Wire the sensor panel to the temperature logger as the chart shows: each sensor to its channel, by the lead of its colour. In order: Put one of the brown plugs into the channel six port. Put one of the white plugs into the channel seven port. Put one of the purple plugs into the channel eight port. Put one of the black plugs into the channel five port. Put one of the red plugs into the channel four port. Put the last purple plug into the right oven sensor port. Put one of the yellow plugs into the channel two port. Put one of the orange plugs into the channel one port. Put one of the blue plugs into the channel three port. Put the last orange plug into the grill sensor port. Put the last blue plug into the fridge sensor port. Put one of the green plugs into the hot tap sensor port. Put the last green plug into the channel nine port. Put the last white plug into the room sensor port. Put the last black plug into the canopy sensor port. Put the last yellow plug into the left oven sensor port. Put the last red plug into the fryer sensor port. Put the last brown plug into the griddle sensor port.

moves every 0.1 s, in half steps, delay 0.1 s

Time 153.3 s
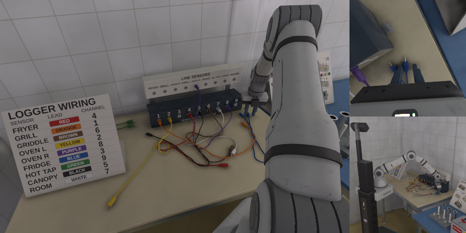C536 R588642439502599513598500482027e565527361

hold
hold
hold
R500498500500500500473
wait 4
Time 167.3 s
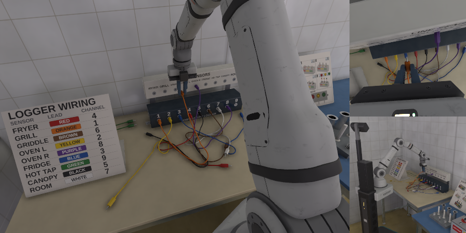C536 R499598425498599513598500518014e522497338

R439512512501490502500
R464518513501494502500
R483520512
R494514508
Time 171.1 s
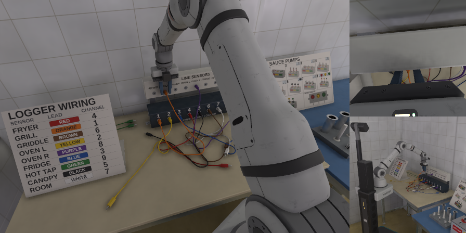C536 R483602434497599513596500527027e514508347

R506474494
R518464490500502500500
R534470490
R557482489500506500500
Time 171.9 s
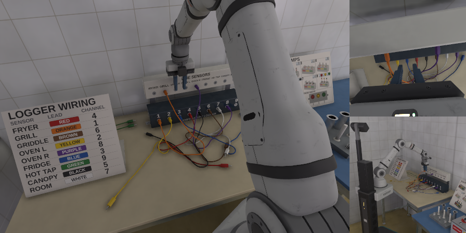C536 R503596431497599513598500521027e522500342

R630514488500514500500
R628522488499514498500
R627528493499514498500
R627536497500512500500
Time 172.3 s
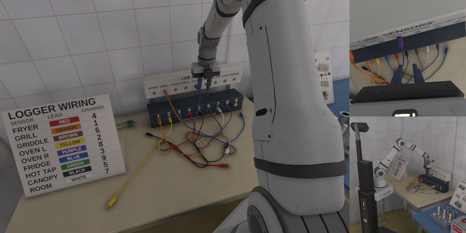C536 R529600429498599513599500511027e534497340

R623548506500512500500
R617560513499514498500
R609568521501514498500
R602574525502512499500
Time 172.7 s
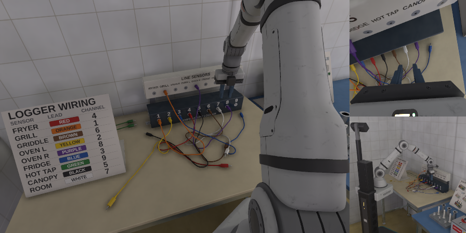C536 R554610430500599513600500501027e545501344

R596578527502510499500
R583576527500510500500
R568566523500508500500
R546552515501506498500
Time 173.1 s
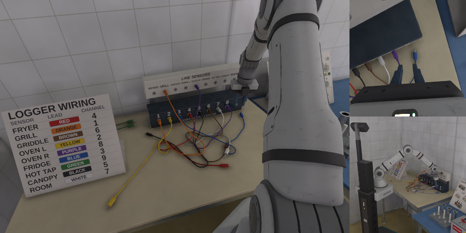C536 R572625436500599513600501494027e555512353

R528538508501504498500
R511524503
R505510503
hold
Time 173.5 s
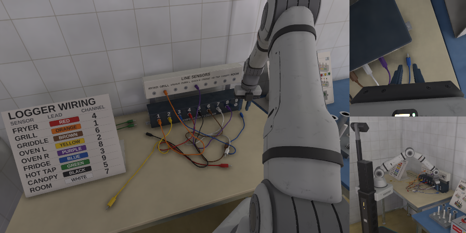C536 R578633438501599514600500492027e559519357

hold
hold
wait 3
R501514502500498500500
R503528503500496500500
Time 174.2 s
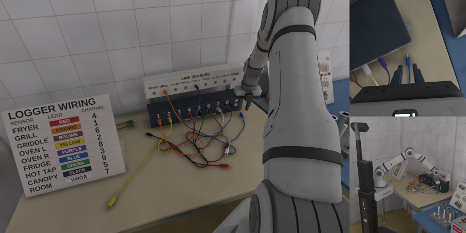C536 R578633438501599514600500492027e559519358

R503540503500496500500
R503540503500496500500
R501536502
R501524502
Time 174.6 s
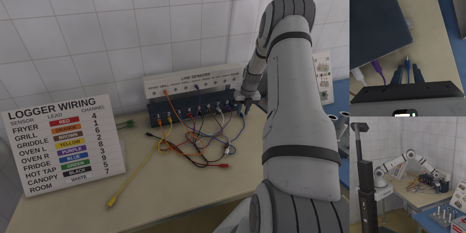C536 R578641439501599513600500495027e560524360

R500512500
hold
hold
R500500500500500500473
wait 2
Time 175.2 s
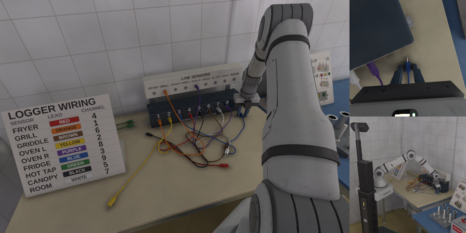C536 R578643439501599514600500495027e560526361

hold
hold
hold
hold
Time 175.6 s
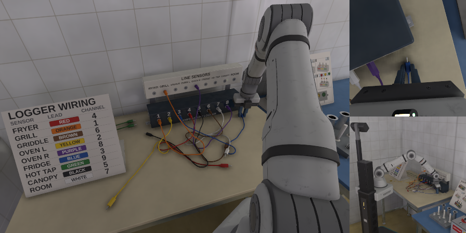C536 R578643439501599514600500495014e560526362

hold
R496480499
R489458499500498500500
R475434501500494500500
R460422500500490500500
R444410502500486500500
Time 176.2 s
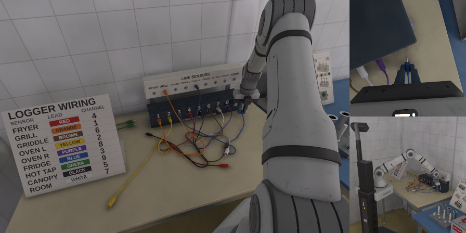C536 R576636439501599514600500497014e559521359

R434400501498484501500
R428398503498484501500
R424400504498484501500
R420412504498482501500
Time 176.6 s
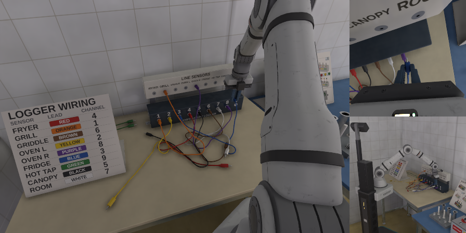C536 R563616439500599513600499507014e551510353

R416424505498482501500
R418448504498484501500
R421470503501486502500
R434496503501488502500
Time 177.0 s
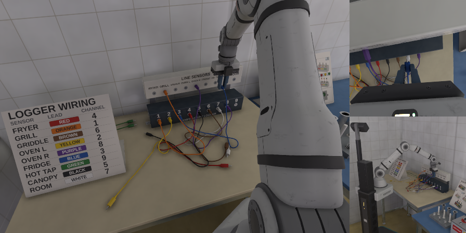C536 R546601440498599512598499519014e543504348

R447512506500490500500
R467522508
R482522510
R494514506
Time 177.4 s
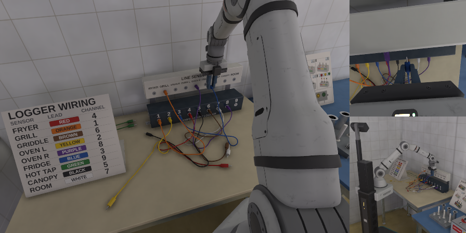C536 R535602441497599512597499526014e538505349

hold
hold
hold
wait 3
R500500506500498500500
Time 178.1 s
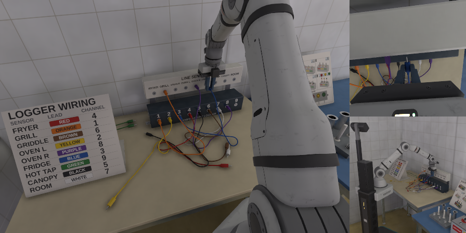C536 R534604441497599512597500525014e538506350

R500498513
R499498517
R499498517
R498500515
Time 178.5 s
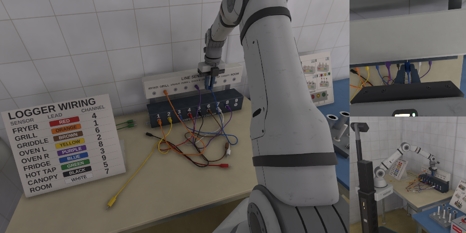C536 R534603444497599512596500526014e538508352

R496500514
R496500514
R495500516
R496500520
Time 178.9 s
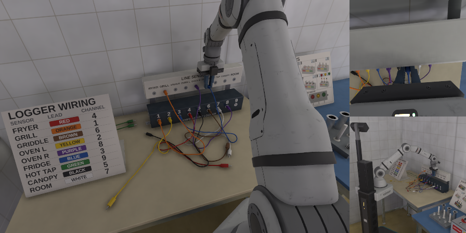C536 R533603447497599512596500526014e537511354

R494500521
R496500520
R494502521502500501500
hold
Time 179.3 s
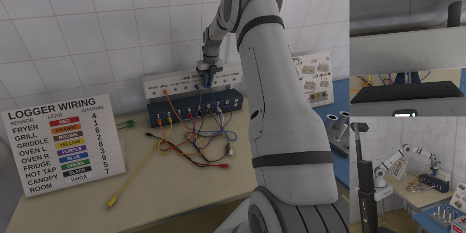C536 R533603449497599511596500526014e537513356

hold
R498500509
R499500502
R500500500
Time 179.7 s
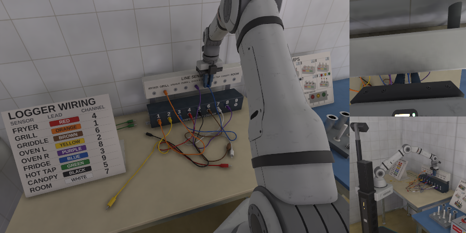C536 R533603449497599511596500526014e537513356

R501500498
hold
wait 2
R501500498500500500513
hold
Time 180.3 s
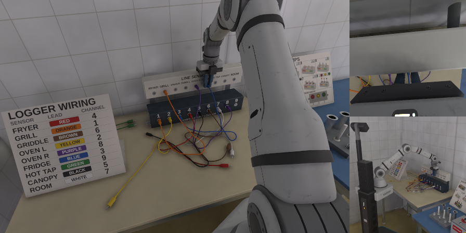C536 R533603449497599512596500526014e537512355

hold
hold
hold
hold
R499490496
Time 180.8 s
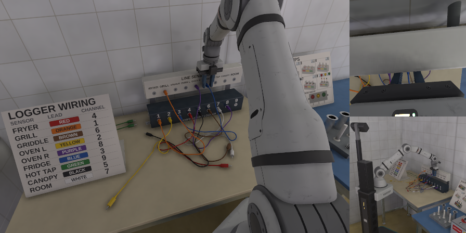C536 R533603448497599512596500526027e537512355

R500472492
R492458486500504500500
R478458482498510501500
R453462477498516499500
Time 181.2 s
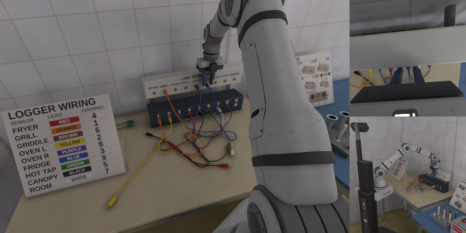C536 R533599447497599512597500525027e537509353

R431464473498524499500
R409460469498532499500
R393460466498538499500
R384464468498540501500
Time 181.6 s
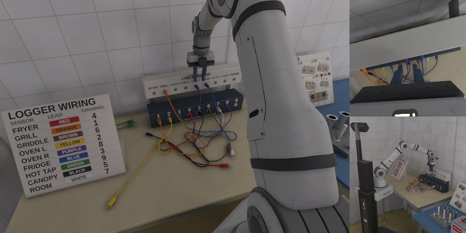C536 R520591441499599511600500509027e531504347

R379468472498542501500
R380472476498542501500
R377478479498542501500
R375482481498544501500
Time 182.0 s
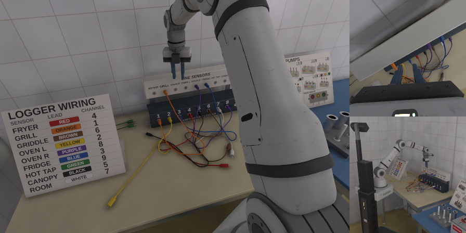C536 R495584435502599510598500480027e519502343

R374486484498544501500
R380494484500542500500
R392504483500538500500
R409520484500534500500
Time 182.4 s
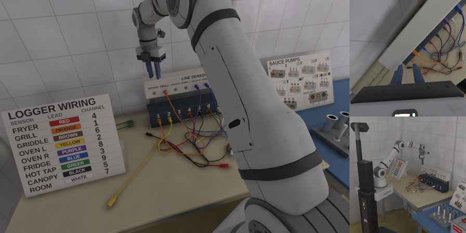C536 R470581431505600508588499452027e507508344

R428538489499532502500
R437562492499534502500
R441586493500538500500
R441604493500542500500
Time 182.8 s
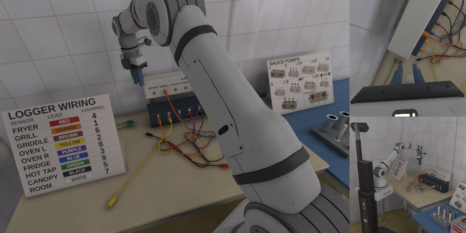C536 R454589429506600506573500432027e497516346

R443614492500542500500
R450614494501542502500
R454614493500540500500
R458602494500534500500
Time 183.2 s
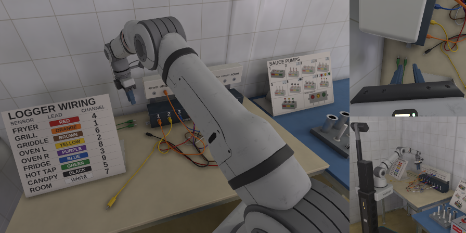C536 R442611427508600504550499413027e488530351

R467588495500526500500
R476564497502518501500
R487544498502512501500
R495526497
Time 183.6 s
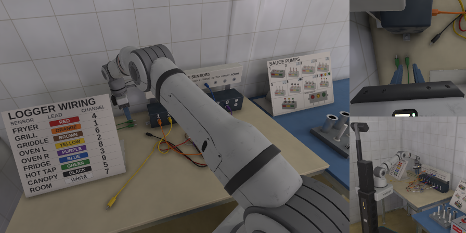C536 R435630426509600502532499405027e483543354

hold
R500502500
hold
hold
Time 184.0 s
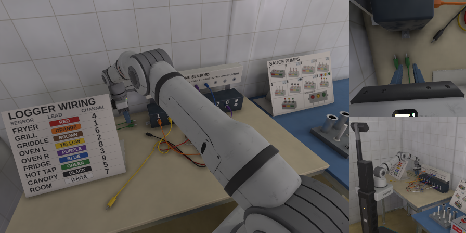C536 R434633426508600503529500404027e482545354

hold
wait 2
R502512501
R504528501500498500500
R504540501
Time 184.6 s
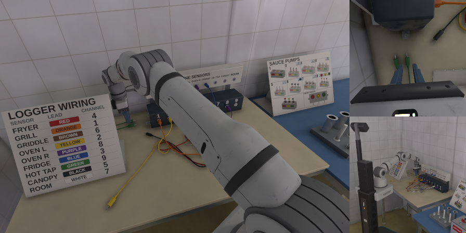C536 R434634426508600503529500404027e482546354

R502540501500498500500
R502532499
R502524499
hold
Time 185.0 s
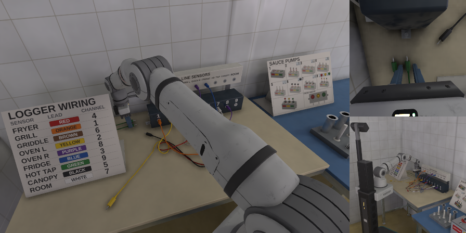C536 R435642426508600503531500405027e481550355

R500504500
hold
hold
R500500500500500500473
hold
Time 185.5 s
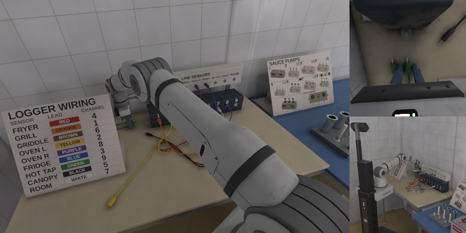C536 R435643426508600503531500405027e481551355

hold
hold
hold
hold
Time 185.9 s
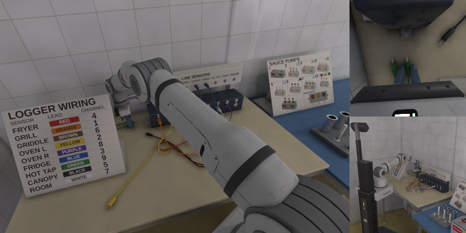C536 R435643427508600503531500405014e481551355

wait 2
R499478496500498500500
R498454492500496500500
R496428487499492502500
R500416479499488502500
